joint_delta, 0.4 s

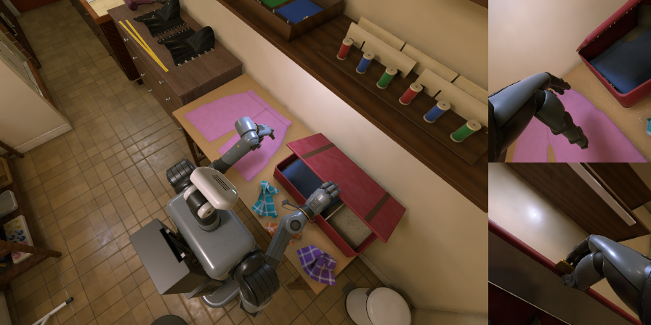R joints -14 10 -25 126 -74 -25 71, 532 -136 295, 91 -1 -41, 41 -1 91, 17, tips 16 30 124, 25 64 125, 6 64 124, -14 63 121. L joints 12 14 -4 134 10 -107 16, 496 244 220, 0 0 -100, -100 0 0, 96, tips 17 13 122, 29 -106 123, 6 -107 125, -18 -107 121. Torso joints 660. Base. Camera 18 -205 1218, 29 37 -88, 79 -62 0

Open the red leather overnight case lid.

R598539487513664401380498t500502500i500500500m500499500r500500500 L501500500499500500500500 B500500500
